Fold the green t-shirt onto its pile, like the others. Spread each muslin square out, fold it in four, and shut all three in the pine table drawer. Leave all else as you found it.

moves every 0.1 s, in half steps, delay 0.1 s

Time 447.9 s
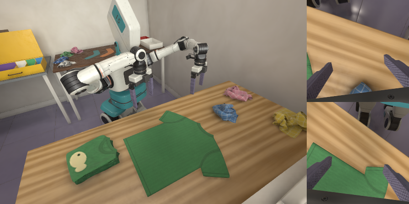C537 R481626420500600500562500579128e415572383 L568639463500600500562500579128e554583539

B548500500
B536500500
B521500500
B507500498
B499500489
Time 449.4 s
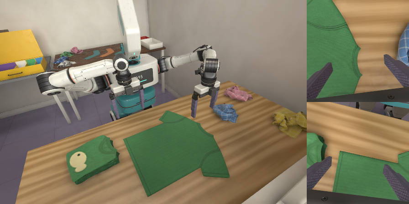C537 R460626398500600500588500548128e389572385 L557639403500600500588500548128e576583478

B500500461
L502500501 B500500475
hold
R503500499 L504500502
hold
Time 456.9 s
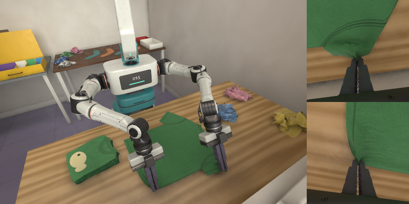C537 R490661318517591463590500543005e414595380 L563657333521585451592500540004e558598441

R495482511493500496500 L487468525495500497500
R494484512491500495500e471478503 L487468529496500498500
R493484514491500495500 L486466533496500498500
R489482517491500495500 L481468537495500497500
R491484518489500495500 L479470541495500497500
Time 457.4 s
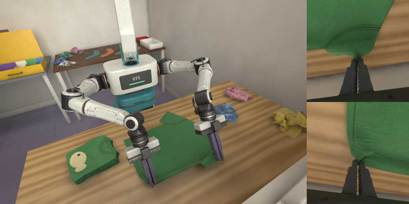C537 R488657321521587455590500543005e406591381 L559648341523582447592500540004e565590448

R490486520489500495500 L477472545495500497500
R489486521489500495500 L478474547495500497500
R486488522489500495500 L476478551494500499500
R488490523489500495500 L474484552494500499500
R488490523488500494500 L473488554495500497500
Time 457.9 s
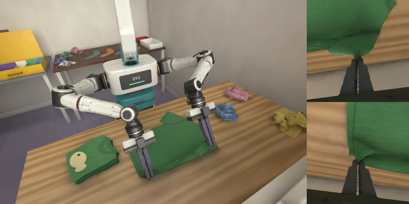C537 R485653326525580446590500543005e396587382 L553640353526577442592500540004e571584459

R486494522488500494500 L475492554495500497500
R486496522489500495500 L475498554495500497500
R488500523489500495500 L476504553495500497500
R487502521488500496500 L476508551495500497500
R487504521488500496500 L476512548495500497500e510494521
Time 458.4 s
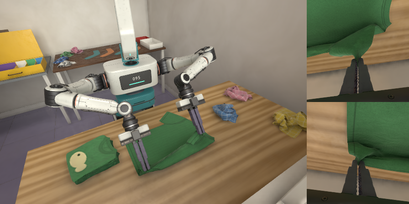C537 R482651333530572437590500543005e389586383 L546639368528573437592500540004e576582468

R488504519489500495500 L477516546495500497500
R490508520489500495500 L478520543495500497500
R491510518489500495500 L483524538496500498500
R493510514489500495500 L485526535496500498500
R494510512491500495500 L485526530495500497500
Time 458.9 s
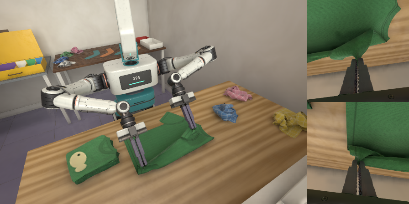C537 R479652338533563430590500543005e384589383 L540643380529568433592500540004e578582471

R492510512490500497500 L486528527
R495510511490500497500 L489528521496500498500
R496510507491500495500 L491524518496500498500
R496510507493500496500 L492524516496500498500
R495510506495500497500 L495522513496500498500
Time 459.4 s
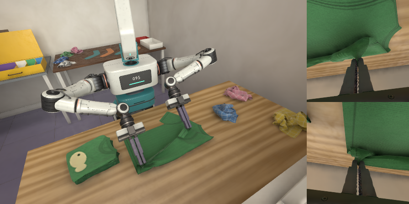C537 R478655341536555425590500543005e383592382 L537650387530564430592500540004e579586470

R497510505495500497500 L496522512496500498500
R498508504495500497500 L496518507
R499506502495500497500 L496516507498500499500
hold
L499502502
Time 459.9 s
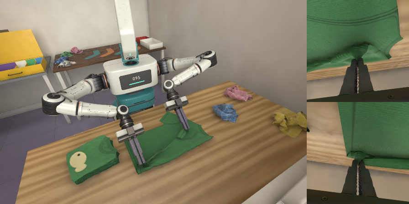C537 R477657342537550422590500543005e383596382 L536656390531562428592500540004e579589468

R500500500
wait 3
R501498498 L502496496
R502496496 L504492493
R505494491 L506482488e497484505
R506490488502500501500 L509474482
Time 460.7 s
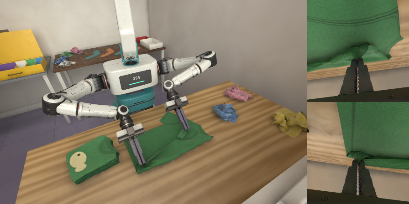C537 R477657342537550422590500543005e383596382 L536655389531562428592500540004e579589468

R506488483 L512468477503500499500
R508488479502500501500 L515464470
R512488477504500502500e510482503 L516462463504500502500
R514488473 L519462458
R513492471504500502500 L522468453502500501500
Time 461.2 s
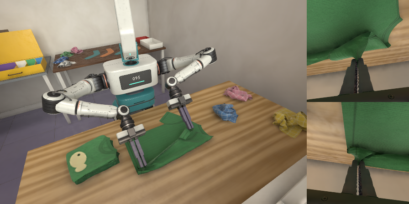C537 R479654337537552423590500543005e384593382 L539646382531563429592500540004e578584470

R513494471 L521472450502500501500
R514496471502500501500 L524476449504500502500
R514498471502500501500 L525480450
R512500472502500501500 L523486451502500501500
R511500474502500501500 L521488454502500501500e488494483
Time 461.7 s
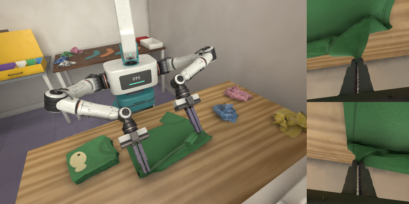C537 R483653329536554424590500543005e388591382 L546639368531566431591500540004e577582468

R511500479502500501500 L518490460
R508500484502500501500 L514494467
R505500489 L512498477500500500500
R504500493 L507498486
L501500498
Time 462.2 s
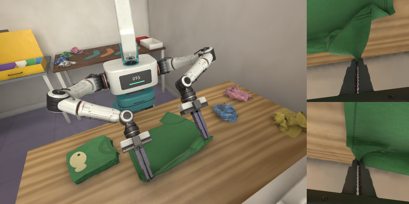C537 R486653324536556425590500543005e390591381 L550637358530567432591500541004e574582464

R499500502 L496504507
R497500505498500499500 L495506515498500499500
R496500507496500498500 L492508521496500498500
R495502509496500498500 L486510527496500498500
R495502511496500498500 L485514530496500498500
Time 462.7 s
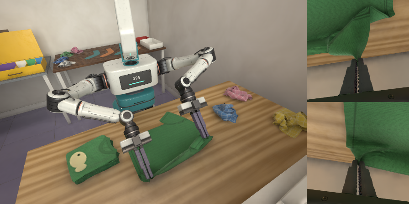C537 R485653324536555425590500543005e390592381 L549638361531566431591500540004e575582465

R494504512496500498500 L485518535496500498500
R492504512495500497500 L484524537496500498500
R491506513494500499500 L483528538496500498500
R493508514496500498500 L484528537495500497500
R493508514496500498500 L485530535495500497500
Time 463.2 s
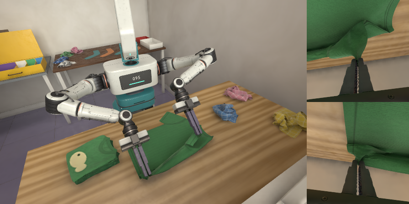C537 R484654328537551422590500543005e388594381 L545644370532562428592500540004e578585468

R493508514496500498500 L485532530496500498500
R493508514 L488534528498500499500e500510496
R494508512498502499500 L489532526496500498500
R495508509 L490528520
R496506507498500499500 L493524514498500499500
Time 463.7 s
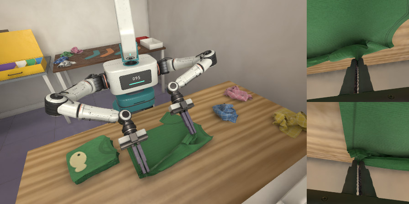C537 R482656332538548421590500543005e386596381 L541652378533558426592500540004e579588467

R497504505 L495516511
R498504504 L496510507
R499502502 L498506504
hold
L500500500
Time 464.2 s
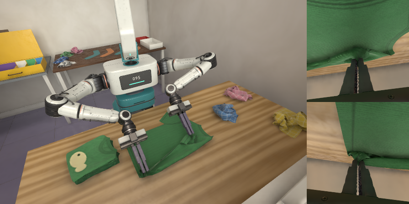C537 R481657333538547421590500543005e386597381 L540656381533558425592500540004e579591466

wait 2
R498498504 L498498504
R496498507 L497498510
R495496509 L497498514
R494496508 L498498513
R495496506 L496498512
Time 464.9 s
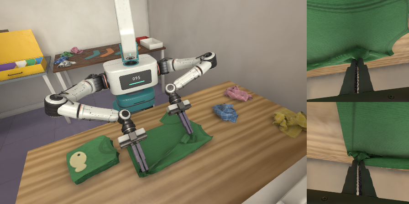C537 R480657334538547421590500543005e385597381 L539656383533558425592500540004e579591467

R496498507498500499531 L496498512500500500532
R497498505 L498500508
hold
hold
hold
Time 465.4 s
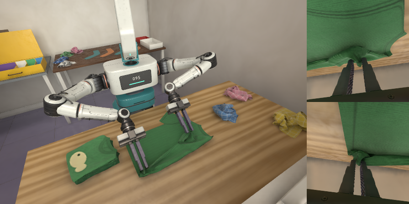C537 R479656336538547420590500543023e384597381 L539656385533558425592500540031e579590467

hold
R499500502502500501500 L499500502
R495496509505502503500 L495494509502500501500
R493492519509502505500e502476505 L491488518505500503500
R488486528512504506503 L489484526511500505500
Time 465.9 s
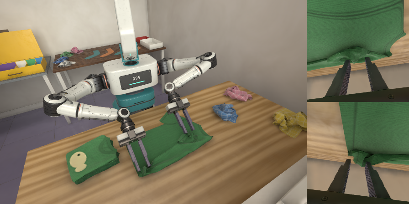C537 R479656336537548421591500543036e384596381 L538655386533558426592500540036e579590467

R486484533516504508503 L487482529512500506500
R485482535520502510503 L487478529519500507500
R483480534523502512503 L488476528524500510500
R483476534526500511500 L488476528526498511500
R484476532528500512500 L489476526526500511500
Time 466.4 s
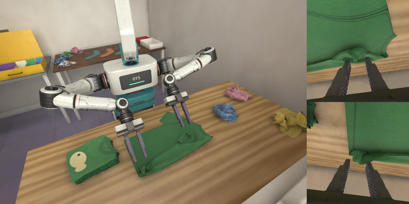C537 R476652344532561428591500541039e383587384 L535650393529569433592500540036e580584473

R484478528526500511500 L489478521524500510500e495474513
R487478525521500511500 L492480516521500511500
R488482519518500509500 L492482512516500508500
R492486512514500507500 L496486507512500506500
R495494506 L498492504507500504500
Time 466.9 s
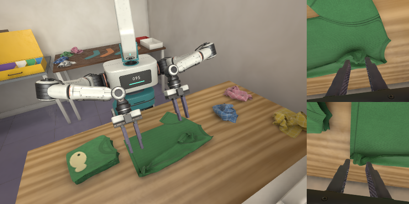C537 R471645352525579445591500541039e380580388 L532644399521585451592500540036e578578476

R499498502
hold
hold
R500500496504508497500 L502502496502494501500
R501502494506514496500 L503502495503486504500
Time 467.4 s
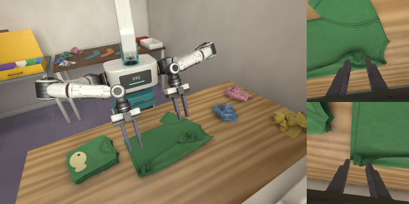C537 R471644353523582447592500540039e380580388 L532643399520587454591500541036e578578476

R503504490508516497500 L504504493504482506500
R503504490508518497500 L505504494503480508500
R501504489508522497500 L504502493503478508500
R502504487511524496500 L505502491503476508500
R504504488511526496500 L505504489503476508500
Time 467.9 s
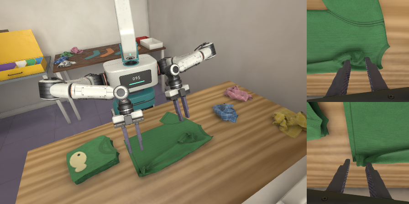C537 R471645351516585450597495523039e385580387 L533643397523589461582504557036e576578472

R504502488511526496500 L505504489504474509500
R505502487512528495500 L505504489504472511500
R503504486512530495500e526496497 L504504488504470511500
R503506486512530495500e528496498 L505504489504468511500
R505504485512532495500 L505504489504468511500e487496482
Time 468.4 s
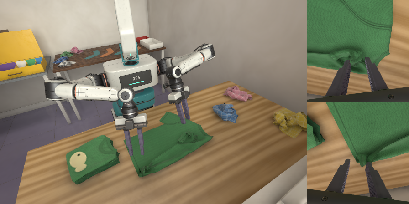C537 R472646347507590457599490495039e392579385 L535645394523593470563509577036e574578467

R505506485513532496500 L505506487504468511500e487496482
R505504485514532494500 L505504487504468511500
R503504486514534494500 L504506488505466512500
R505504487513534496497 L505504487504466513500
R505504485512534495500 L505504487504466513500
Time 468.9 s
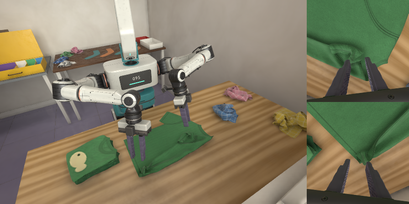C537 R473647343500595469592488463039e400580384 L536646391520596482535510593036e570578462

R507504486512532495500 L505504487504466511500
R505504485514532494500 L503504486504468511500
R507504486514532494500 L503504486504468511500
R506504488512532495500 L502504487504468511500
R506504488511530496500 L502504487504470511500
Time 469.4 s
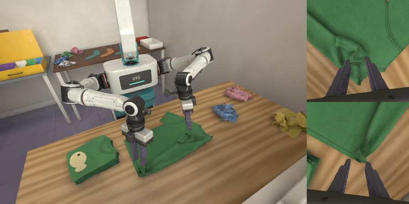C537 R475648339497598482575490435036e408584383 L537647387514599491503509600036e568580457

R506504488511528496500 L502504487504472511500
R506504488509526496500 L504504488504474511500
R505502489509526496500 L501502489503474508500
R505502489509524496500 L501502489503476508500
R505502491509522496500 L502502492503478508500
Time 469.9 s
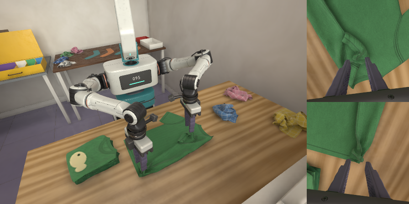C537 R477649336498600493555495417036e416587383 L537648384506600497476504597036e566582454

R506502492508520497500 L502502492501480507500e496498496
R506502492508516497500 L500502491502482505500
R504502493506514496500 L502502492502486505500
L502502496501492503500
R500500500500502500500
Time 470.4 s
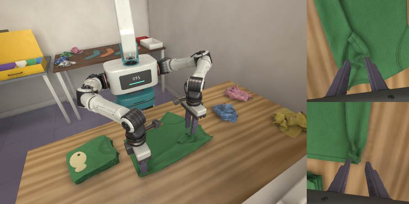C537 R478650334500600500541500409036e422590383 L538649382500600500460500592036e565583452

hold
hold
R500508500 L500508500
R500516500 L500516500
R500526500 L498528499
R500534500 L499534497
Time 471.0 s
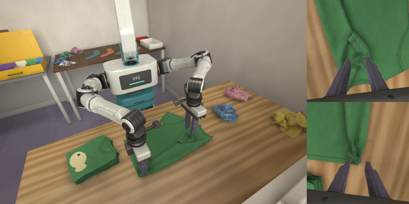C537 R478650334500600500541500409036e421591383 L538650382500600500460500592036e565583452

R500536500 L501536498
R499534502 L501536498
R499528502 L500530500
R499520502500500500493 L498520499500500500493
R499510502 L499510502
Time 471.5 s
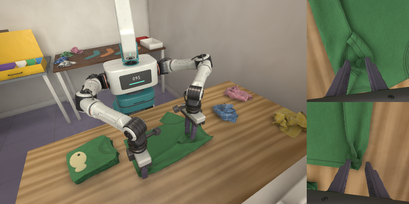C537 R478660334500600500541500409036e420594382 L538659382500600500460500592036e566587451

R498504504500500500485 L498504504500500500485
R497500505 L497500505
R496498507500500500477 L497498505500500500492
R497498505 L499498506
R499498506500500500493 L499498506500500500493
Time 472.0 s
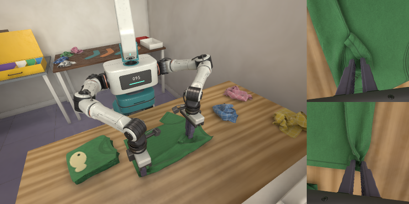C537 R477661335500600500541500409013e418594381 L537661382500600500460500592013e567588451

R499498506500500500493 L497498505500500500493
R497498505 L497498505500500500495
hold
L499500502
hold
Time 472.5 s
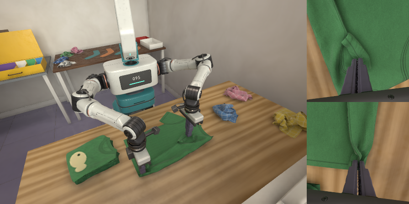C537 R477661337500600500541500409004e416594381 L536660384500600500460500592002e568587452

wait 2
R496498503495500497500 L500498504496500498500
R496498504489500495500 L498496508491500495500
R493496505486500493500 L495492511485500495500
R494496508484500492500 L495492513481500493500
R491494509479500492500e446474504 L495492515479500492500
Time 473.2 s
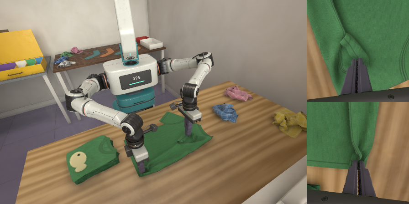C537 R476661337503600493541492409004e409592381 L536659385503600493460508591002e570586456

R491496509478500491500 L495492515476500490500
R491496509477500488500 L495494518474500489500e515480537
R490498511477500488500 L494496521474500489500
R488498510474500489500 L492496521475500487500
R490498511472500488500 L492498521473500486500
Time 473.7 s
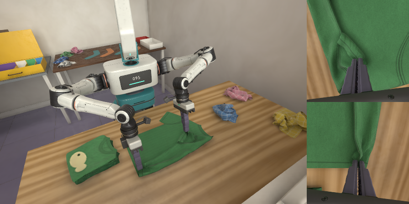C537 R474659339511596474539472412004e394587382 L535658390512596473462530587002e575581466

R491500509473500486500 L494502521472500488500
R490502511475500487500 L494504521474500489500
R493504510476500490500 L495508520476500490500
R494506508476500490500 L493510519479500489500
R494508508479500489500 L494512517480500490500
